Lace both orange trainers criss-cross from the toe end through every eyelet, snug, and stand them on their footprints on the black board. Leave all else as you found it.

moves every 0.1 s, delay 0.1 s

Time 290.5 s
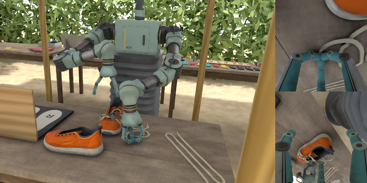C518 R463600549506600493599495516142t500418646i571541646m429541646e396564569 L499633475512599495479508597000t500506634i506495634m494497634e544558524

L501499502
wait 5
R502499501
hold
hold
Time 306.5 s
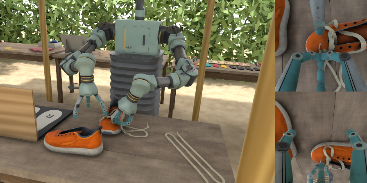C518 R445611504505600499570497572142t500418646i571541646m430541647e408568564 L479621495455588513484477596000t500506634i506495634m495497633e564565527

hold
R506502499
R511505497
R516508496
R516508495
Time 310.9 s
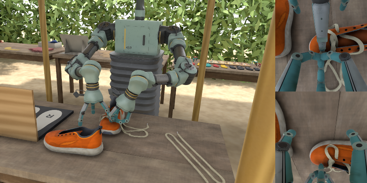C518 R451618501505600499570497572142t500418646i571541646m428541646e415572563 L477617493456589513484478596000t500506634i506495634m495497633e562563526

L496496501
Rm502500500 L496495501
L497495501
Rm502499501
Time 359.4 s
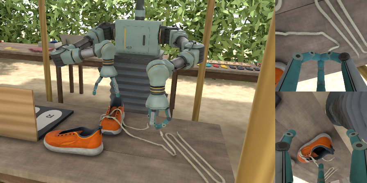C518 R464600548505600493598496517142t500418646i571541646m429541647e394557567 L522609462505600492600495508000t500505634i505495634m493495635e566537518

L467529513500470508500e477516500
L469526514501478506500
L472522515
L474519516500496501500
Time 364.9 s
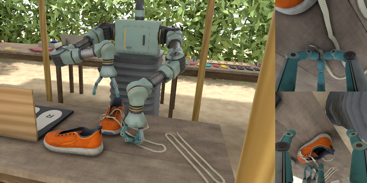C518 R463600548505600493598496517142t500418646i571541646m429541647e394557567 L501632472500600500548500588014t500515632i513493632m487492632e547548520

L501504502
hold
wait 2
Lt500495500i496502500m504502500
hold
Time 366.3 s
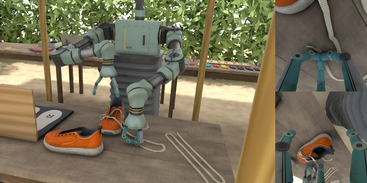C518 R463600548505600493598496517142t500418646i571541646m429541647e394557567 L501634472500600500548500588000t500506634i507495635m494496633e546550521

L501500502m506503499
Lt500494497i494503495m504502497
Lt500492496i491505494m506503495
Lt500492495i491505493m506503494
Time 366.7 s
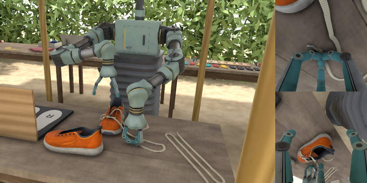C518 R463600548505600493598496517142t500418646i571541646m429541647e394557567 L501634472500600500548500588000t500508634i507496635m495498634e546550521

L500499502
hold
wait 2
L501487502
L500475504500499500500
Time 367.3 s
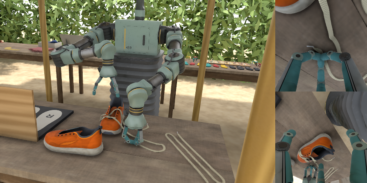C518 R463600548505600493598496517142t500418646i571541646m429541647e394557567 L501634472500600500548500588000t500507634i506496635m495497633e546550521

L496461512500494500500
L491456523500488499500
L487455533499483499500
L485457538499481499500
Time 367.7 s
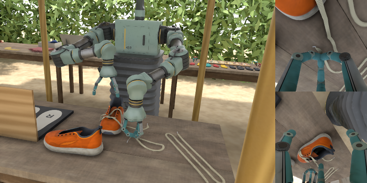C518 R463600548505600493598496517142t500418646i571541646m429541647e394557567 L499624475500600500543500590000t500507634i506496635m494496633e551543519

L484462542499480499500
L482468545500480499500
L480477549500480499500
L480486549500481499500e487478498
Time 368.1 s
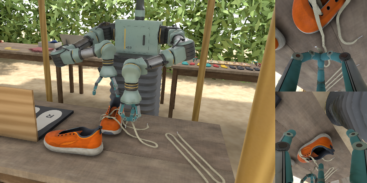C518 R463600548505600493598496517142t500418646i571541646m429541647e394557567 L494611488501600498522502598000t500507634i506496635m494496633e555532517

L486493536500486499500
L493497520
hold
hold
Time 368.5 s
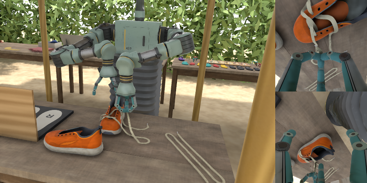C518 R463600548506600493598496517142t500418646i571541646m429541647e394557567 L489608501503600498504502600000t500507634i506496635m494496633e553525516

hold
hold
hold
hold
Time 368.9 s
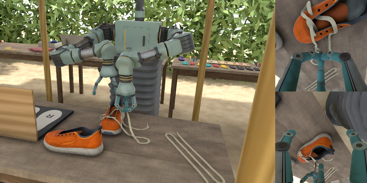C518 R463600548505600493598496517142t500418646i571541646m429541647e394557567 L489608501503600498504501600000t500507634i506496635m494496633e552525516

hold
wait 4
L502495499500514501500
L504492497501527501500
L504490495502537502500
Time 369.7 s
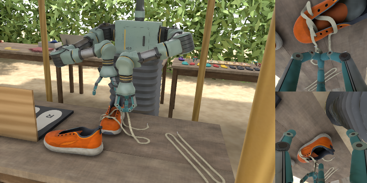C518 R463600548505600493598496517142t500418646i571541646m429541647e394557567 L489607501503600498507501600000t500507634i506496635m494496633e553525516

L504490494502540502500
L502491494502541502500
L501493495501541502500
L499494496501541502500
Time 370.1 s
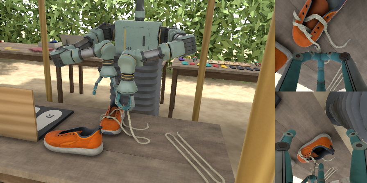C518 R463600548505600493598496517142t500418646i571541646m429541647e394557567 L490605499500600500549500587000t500507634i506496635m494496633e556527516

L498495497500541503500
L496497499500541503500
L495498499500540503500
L493499500500540503500
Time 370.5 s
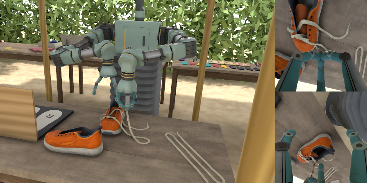C518 R463600548505600493598496517142t500418646i571541646m429541647e394557567 L489603498498600502584501554000t500507634i506496635m494496633e557531517

L492500501500541503500
L490501502499541504500
L490503504499541504500
L488504505498540504500
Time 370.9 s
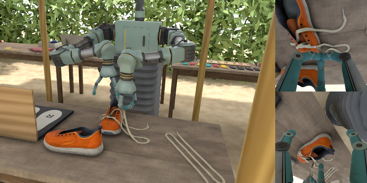C518 R463600548505600493598496517142t500418646i571541646m429541647e394557567 L486604498495600504599504510000t500507634i506496635m494496633e556535517

L488505507498541504500
L487506508498541504500
L487506509498539504500
L491504507498527503500
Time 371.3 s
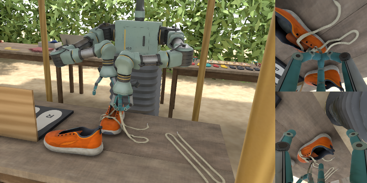C518 R463600548505600493598496517142t500418646i571541646m429541647e394557567 L482605499492600505592509463000t500507634i506496635m494496633e554541518

L495502505499514501500
hold
L500499502500501500500
hold
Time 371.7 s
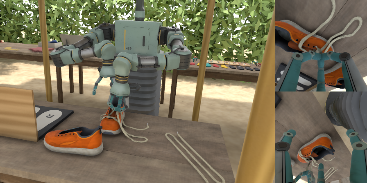C518 R463600548505600493598496517142t500418646i571541646m429541647e394557567 L480607501492599506581510442000t500507634i506496635m494496633e552543518

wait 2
L499499501
L498500501
L496501501
L496502501
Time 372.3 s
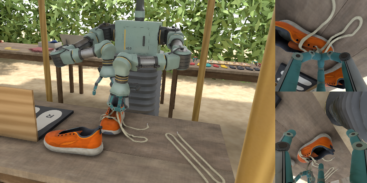C518 R463600548505600493598496517142t500418646i571541646m429541647e394557567 L479607501491599506581510442000t500507634i506496635m494496633e552543518

L497502502
L498502502
L498501503
L498501503
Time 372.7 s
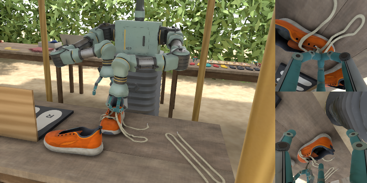C518 R463600548506600493598496517142t500418646i571541646m429541647e394557567 L478608501491599506581510442000t500507634i506496635m494496633e550544519

L498501503
L498502503
L499501502
hold
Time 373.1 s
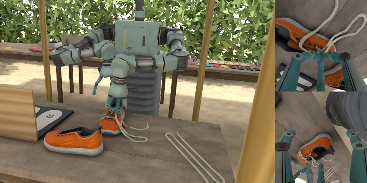C518 R463600548505600493598496517142t500418646i571541646m429541647e394557567 L477609502491599506581510442000t500507634i506496635m494496633e550545519

hold
hold
R497511491500503500500
R494523483500505500500 L500499502
R494533483500506500500 L501500502500499503500
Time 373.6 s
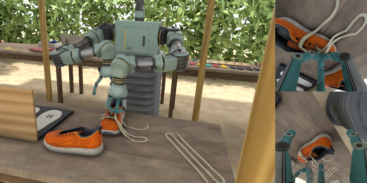C518 R463601548506600493599496517142t500418646i571541646m429541647e394558567 L477609502491599506581510442000t500507634i506496635m494496633e549545519

R497533491 L502500502500498506500
R499529498e505529515 L503500501500497507500
R501523501e505526514 L504500501500497506500
R501519501 L503500502500498505500
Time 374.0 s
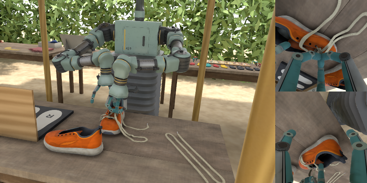C518 R461612543505600493599495511142t500418646i571541646m429541647e395567572 L477610502486599506581514443000t500507634i506496635m494496633e553547519

R501517501 L502499502500498505500
R500517501 L501499502499498505500
R500517501 L501500502500498505500
R500512501 L502501502500497506500
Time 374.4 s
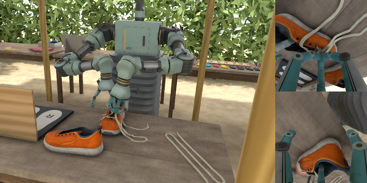C518 R462619543505600493599496512142t500418646i571541646m429541647e396574576 L477610502480598505582519445000t500507634i506496635m494496633e556549520

R501507500 L503501501500496509500
R501503500m500499500 L504500502499496510500
R501502501 L505501502499495511500
R501501501 L504500502499495512500
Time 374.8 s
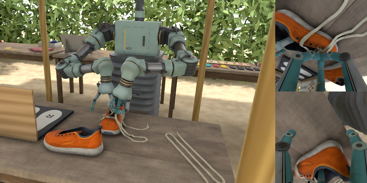C518 R461622543505600493599496512142t500418646i571541646m429541647e397576578 L478611503472596504582526449000t500507634i506496635m494496633e562552521

L505501502500495513500
R500500501 L504501502500495514500
L505502503500494514500
R500500501 L504503504499493515500
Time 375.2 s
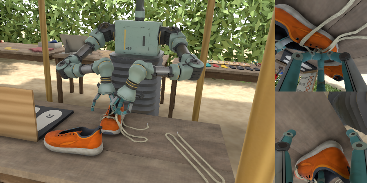C518 R462623543505600493599495512142t500418646i571541646m429541647e397577578 L479611503458591502580538453000t500507634i506496635m494496633e570557524

L505503504499493515500
Rm500499500 L504502503499495512500
hold
hold
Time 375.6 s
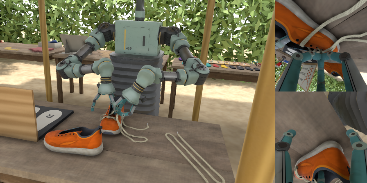C518 R462623543505600493599495512142t500418646i571541646m429541646e397577578 L480612504444583498576551459000t500507634i506496635m494496633e579564529

hold
hold
hold
L500500502
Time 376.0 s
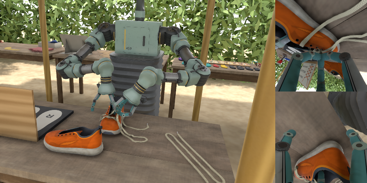C518 R462623543505600493599495512142t500418646i571541646m429541646e397577578 L480612503442581497575553460000t500507634i506496635m494496633e580565530

L499501503
L499502504
L498502504
L499502504
L499502503
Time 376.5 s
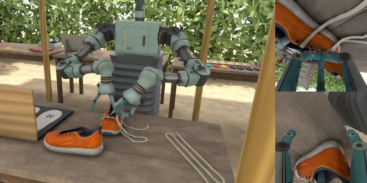C518 R462623543505600493599496512142t500418646i571541646m429541646e397577578 L480613504442581497575552459000t500507634i506496635m494496633e580566530

hold
R500498501 L499500502
R500493501
R500488501m500499501
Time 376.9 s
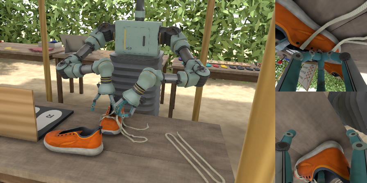C518 R462623543505600493599496512142t500418646i571541646m429541646e397577578 L479614505442581497575552459000t500507634i506496635m494496633e580567530

R500483501 L500500501
R500482501
R500481501 L500501502
R500481501m500499500 L499501503
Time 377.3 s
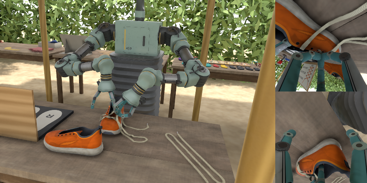C518 R462618543505600493599495512142t500418646i571541646m429541647e396573576 L479614505442581498575552459000t500507634i506496635m494496633e580567531

R500481501e499487491 L499501503
R500480501e499488492 L499501503
R500477501m501500500
R501472502500499500500 L500500502
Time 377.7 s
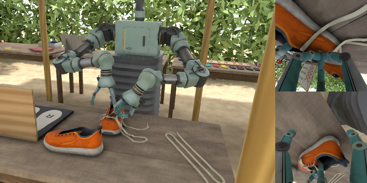C518 R461613543505600493599496511142t500418646i571541646m428540647e395568573 L479615505442581497575552459000t500507634i506496635m494496633e579567531

R504469511500497500500
R507469520500494500500
R507477519
R504487512
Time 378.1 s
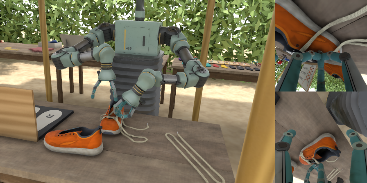C518 R462603546505600493599496514142t500418646i571541646m429540647e394560568 L479615506442581497575552459000t500507634i506496635m494496633e579568531

hold
hold
hold
hold
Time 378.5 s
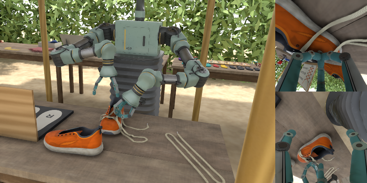C518 R464600548506600493598496517142t500418646i571541646m429540647e394557567 L479615506442581497575552459000t500507634i506496635m494496633e579568531

hold
L500498501t500495496i492505494m506504495
L500497501t500500497i498502496m500501497
Lt500506499i504498498m495497499
Lt500508499i507496498m493496499
L501498501m494497501
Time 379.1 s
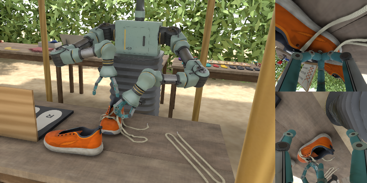C518 R464600548506600493598496517142t500418646i571541646m429540647e394557567 L479615506442581497575552459001t500509633i507496633m493496632e579567531

L501497500
L503494500
L504491499
L505489499
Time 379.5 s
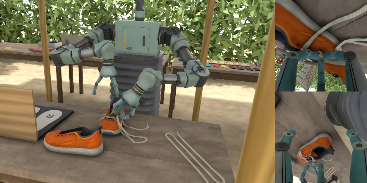C518 R464600548506600493598496517142t500418646i571541646m429540647e394557567 L479615505442581498575552459014t500515633i513492632m487493633e580567531

L505487499
L505481498
L505475497
L504469496
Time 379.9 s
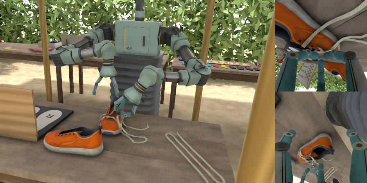C518 R464600548506600493598496517142t500418646i571541646m429540647e394557567 L481611505442581497575552460014t500515633i513492632m487493633e581565530

L504469496
L502477498
hold
L500496501
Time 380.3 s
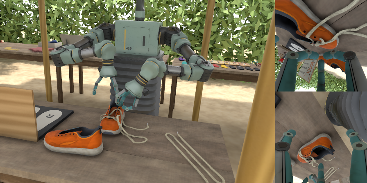C518 R464600548506600493598496517142t500418646i571541646m429540647e394557567 L482601503442581497575552460014t500515633i513492632m487493633e583558528

hold
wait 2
Lt500504500i503498500m496497500
Lt500513501i511494500m489493500
Lt500517502i517490505m482490504
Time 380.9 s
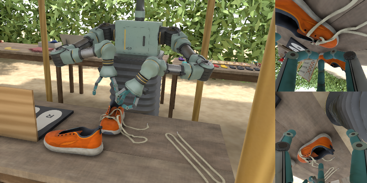C518 R464600548506600493598496517142t500418646i571541646m429540647e394557567 L482601503442581497575552459016t500516633i514492632m486492633e583558527

Lt500518509i518490513m482489512
Lt500524512i522487512m478487512
Lt500525510i523487508m477487508
Lt500528505i525486503m475486503
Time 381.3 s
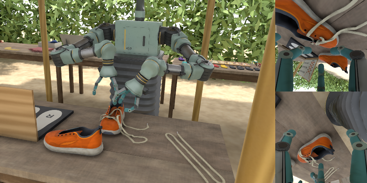C518 R464600548506600493598496517142t500418646i571541646m429540647e394557567 L482601503442581497575552459065t500540642i535480644m465479643e583558527

Lt500528501i525486501m475486501
Lt500522500i521488500m480488500
hold
Lt500507500e496506501
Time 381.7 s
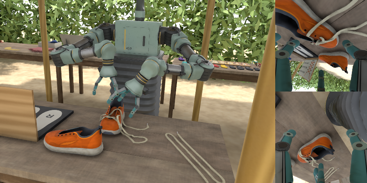C518 R464600548506600493598496517142t500418646i571541646m429540647e394557567 L482601503442581497575552459136t500575647i566462647m434462647e583558527

Lt500504499e494515504
Le491523507
Le489526509
Le488526509
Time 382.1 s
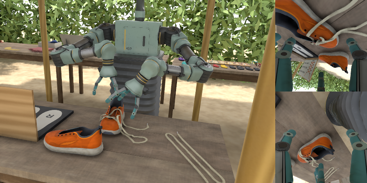C518 R464600548506600493598496517142t500418646i571541646m429540647e394557567 L482601503442581498575552459142t500582647i571459647m429459647e582562529

Le489520507
hold
hold
hold
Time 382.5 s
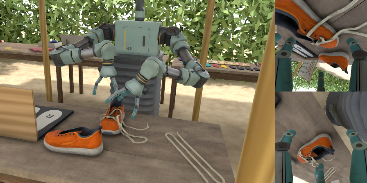C518 R464600548506600493598496517142t500418646i571541646m429540647e394557567 L482601503442581498575553460142t500582646i571459647m429459647e579569531

hold
R482499490500501498500 L510497507503495493500
R464499478501502496500e475513529 L520495514506489486500
R450500465501503495500e469514536 L527493521508484480500
R449500460501503494500e478513530 L525493527509483479500
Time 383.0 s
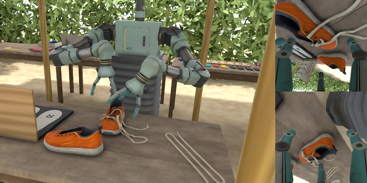C518 R459600545507600493599494516142t500418646i571541646m429540647e390558571 L485600504447585497580549464142t500582646i571459647m429459647e580566530

R456500453501503494500 L517494531508482478500
R466500447501503494500 L509495534507481478500
R480500442500503494500 L497496535505481478500
R494499439500503494500 L487497534504481479500
